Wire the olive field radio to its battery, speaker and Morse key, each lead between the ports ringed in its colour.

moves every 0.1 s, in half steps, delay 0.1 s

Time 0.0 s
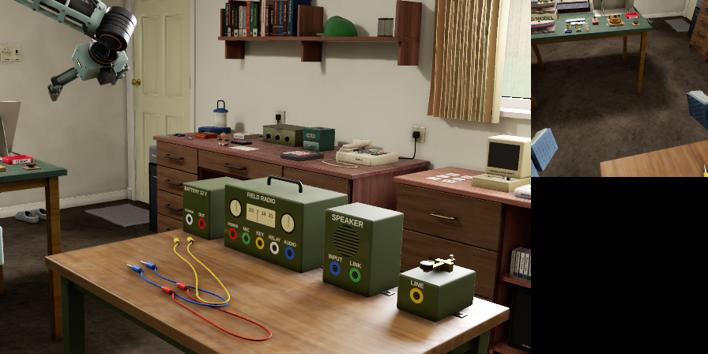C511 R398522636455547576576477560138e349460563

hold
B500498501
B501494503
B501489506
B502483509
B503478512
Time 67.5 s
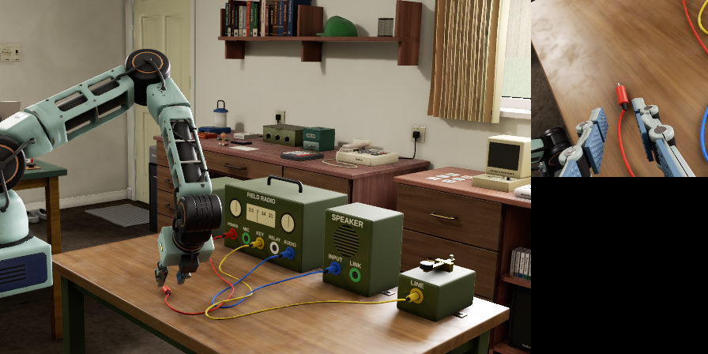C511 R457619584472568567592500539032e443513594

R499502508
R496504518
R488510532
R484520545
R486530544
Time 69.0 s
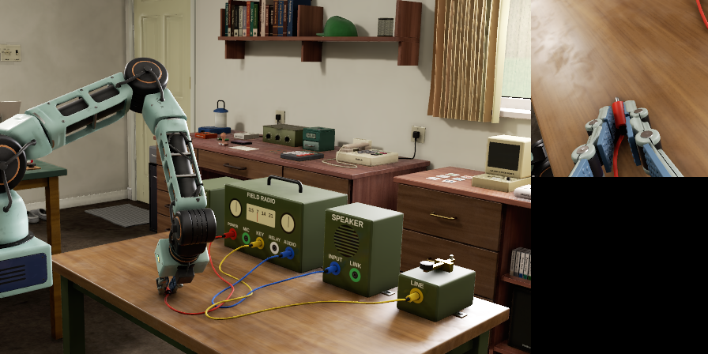C511 R453628595472568567592500539013e440518600

hold
hold
hold
hold
R500496500
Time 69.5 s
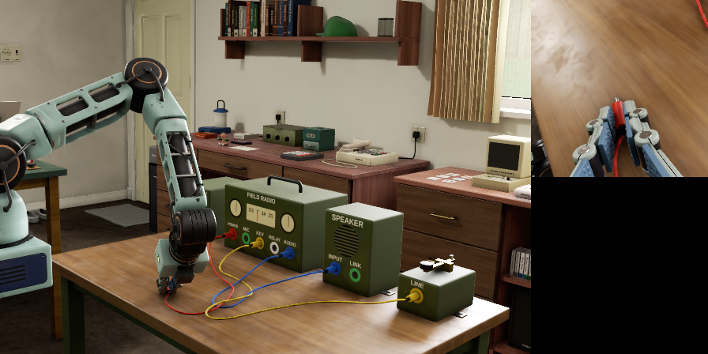C511 R453628595471568567592500539012e440518600

R499486502500502500500
R500466511502510501500
R498452523502518501500
R495446549500526500500e439438516
R493452574500530500500e419436524
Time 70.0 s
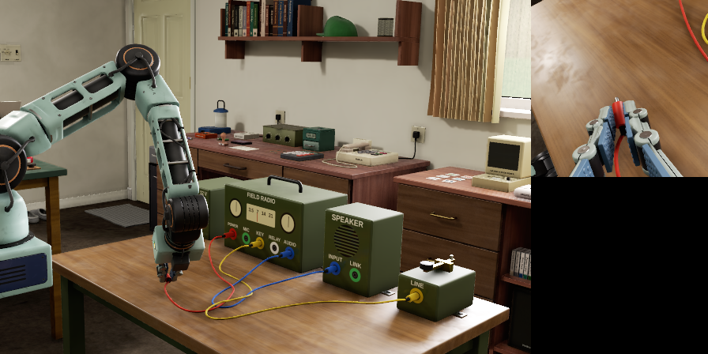C511 R453620599478568570596500530012e436511600

R492466593500530500500e410442525
R491482601500530500500e409452523
R489492607500532500500e409460523
R490498605501532498500e412470519
R490500605501532498500e411476517
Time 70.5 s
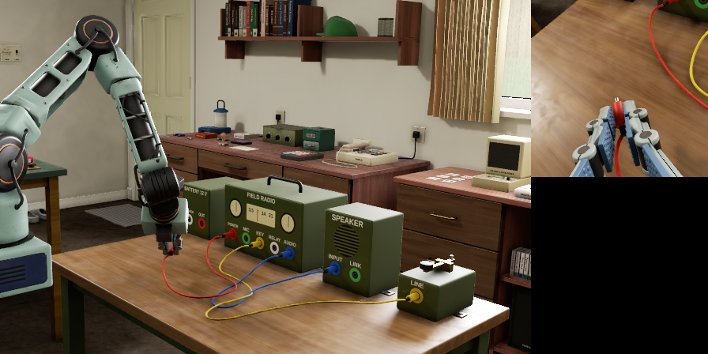C511 R450614625499568573600500501012e412496606

R492500604500530500500e413480511
R492500605500530500500
R491500607501532498500
R492500605499532497500
R491500607499532497500
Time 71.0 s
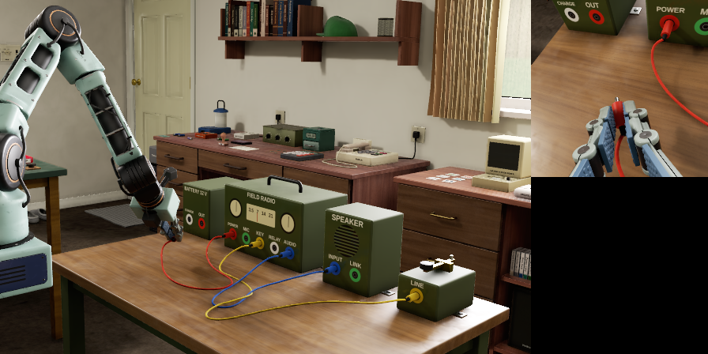C511 R447614654520568570596501472012e389491609

R491498607501532498500
R491500607501532498500e420530522
R496502607501532498500e409552533
R501504604501532498500e415566535
R509510594501530498500e437570535
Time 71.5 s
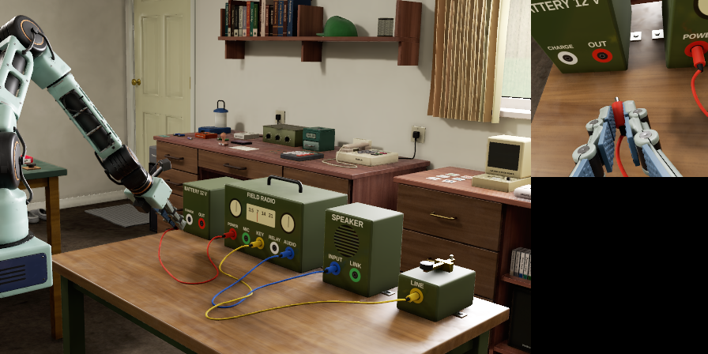C511 R445614682540569561583500445012e369497614

R518514581501528498500e465568532
R523516559501524498500e485558529
R523516536501518498500e497540520
R519510519e502526513
R510506508500502500500
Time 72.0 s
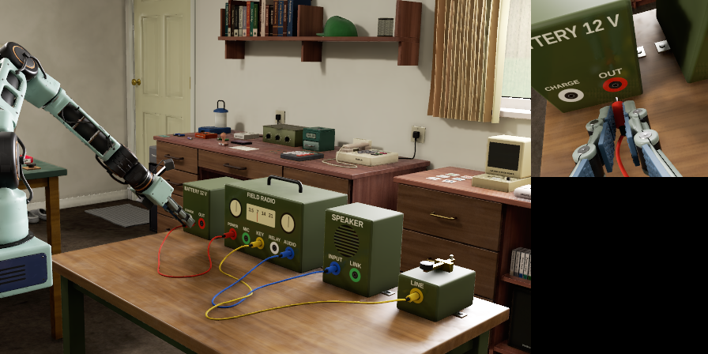C511 R449618698553569550569500427012e361511621

hold
hold
hold
R500500500500502500500
R501500503500504500500
R504500506500504500500
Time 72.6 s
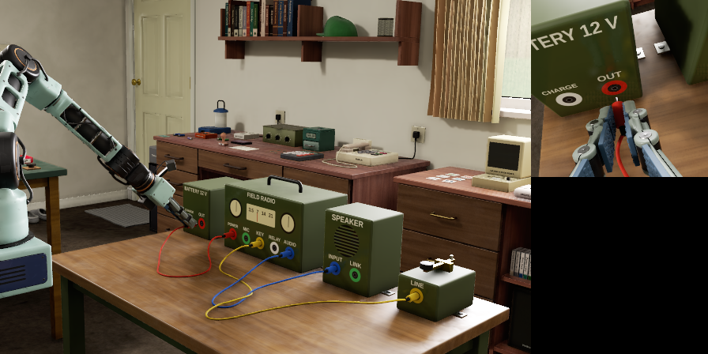C511 R449618699553569550568500427012e362512622

R508500507
R510500508500502500500
R512500509
R513500511
R513500511
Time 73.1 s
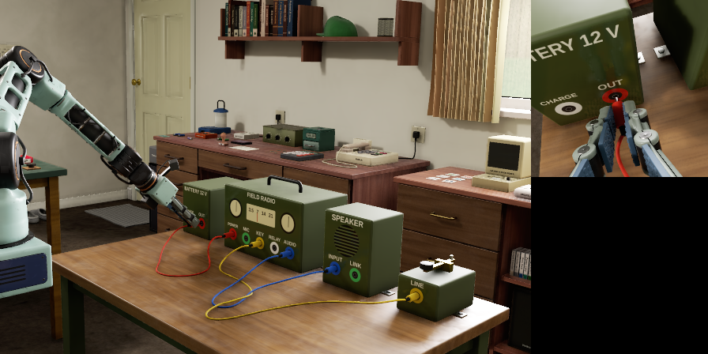C511 R452618701554568548566500425012e364513622

R513500511
R517498512
R517498512
R519498513
R517498512
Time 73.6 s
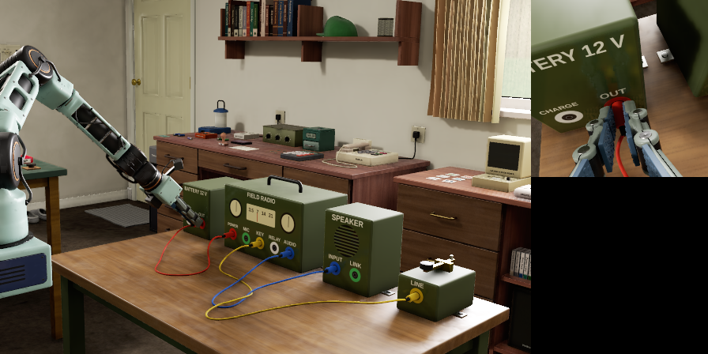C511 R454619703554569548567500425012e369513623

hold
R516498510
R512498509e492512505
R507498505e486512503
R504498501e484512503
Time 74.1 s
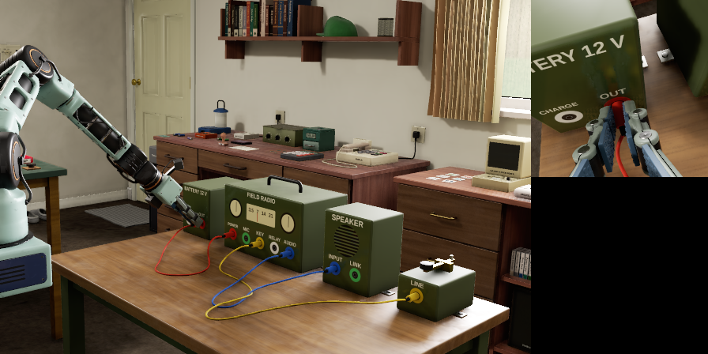C511 R454619703554569548567500425012e369513623

R504498501e489508502
Re495506502
hold
hold
R501498498
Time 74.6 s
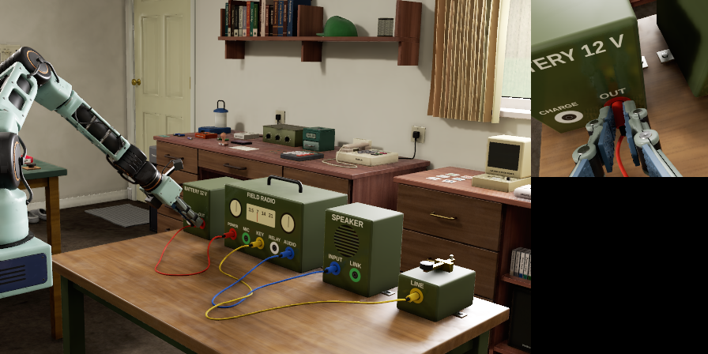C511 R454619703554569548567500425012e368513623

R499498497
hold
hold
R499498497498500499520
R501498498
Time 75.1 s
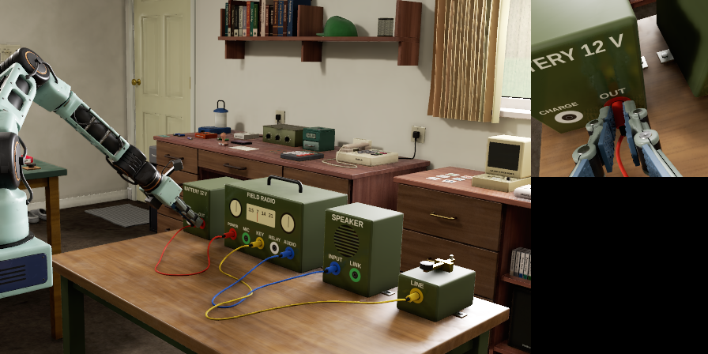C511 R454619703554568549566500425012e367514623

hold
hold
hold
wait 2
R496496499
R491490495
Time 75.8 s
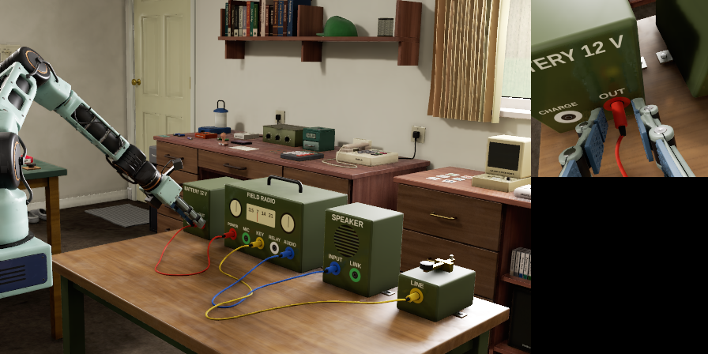C511 R454618703554569548567500425032e367514623

R482474485
R473458475
R463444467
R460438464
R461442467500502500500
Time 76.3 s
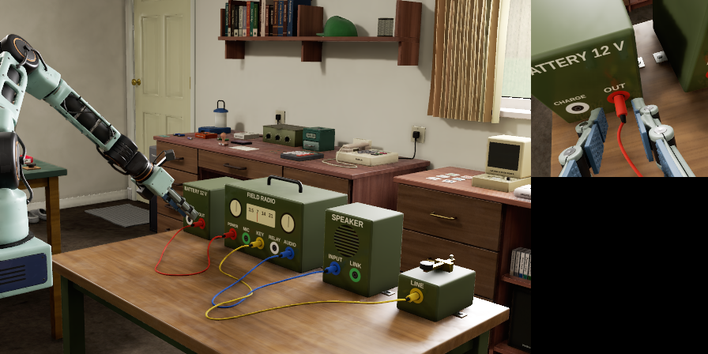C511 R448610698554569548567500426032e361505618

R468452471
R479470482
R491484490
hold
hold
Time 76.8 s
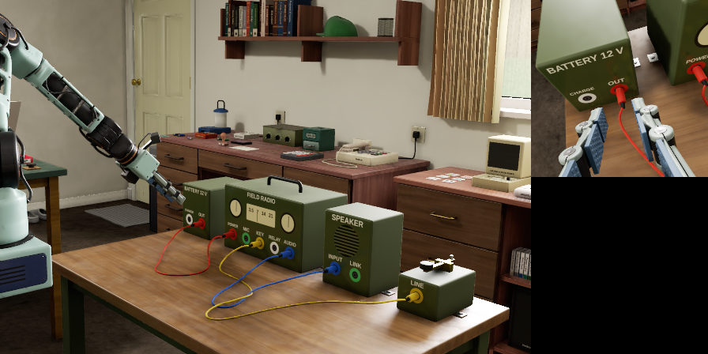C511 R441599692555569548566500425032e356495609

hold
hold
hold
hold
hold
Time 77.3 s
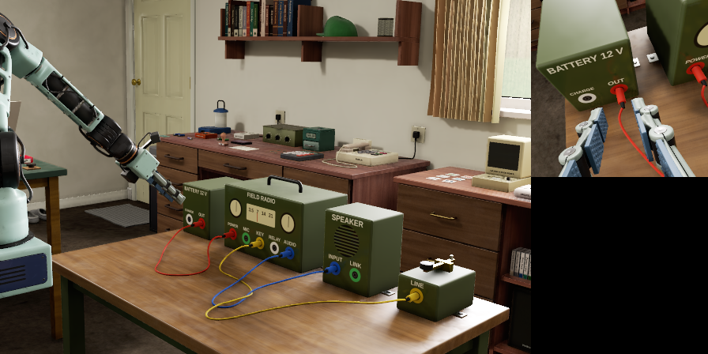C511 R441599692555569548566500425032e356495609

hold
hold
hold
hold
hold
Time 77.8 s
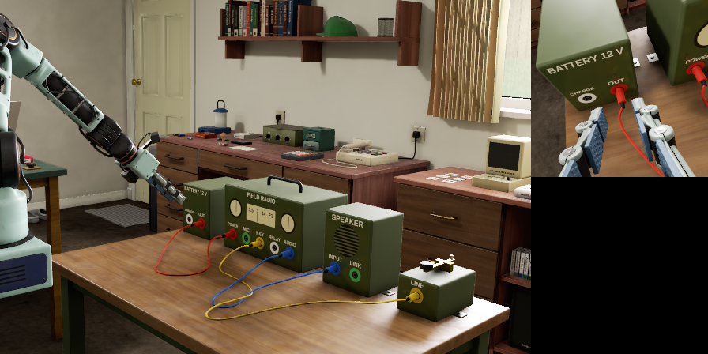C511 R441599692555569548566500425032e356495609

done
